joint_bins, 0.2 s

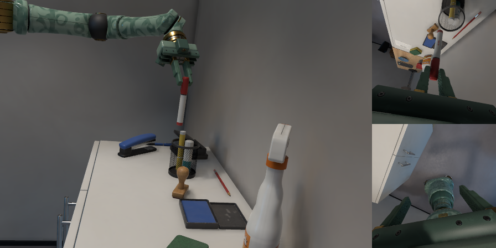R joints 122 13 -93 98 -101 108 -131, 412 -2 319, 0 0 -100, 0 -100 0, 110. L joints 95 66 -79 67 130 -68 -17, 639 462 276, 61 -37 -70, 51 86 -1, 19. Torso joints 314. Camera 1189 -320 394, -54 80 -24, 81 58 11

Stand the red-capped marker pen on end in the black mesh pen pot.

128 128 128 128 128 128 128 255 125 116 131 105 132 125 116 23 128
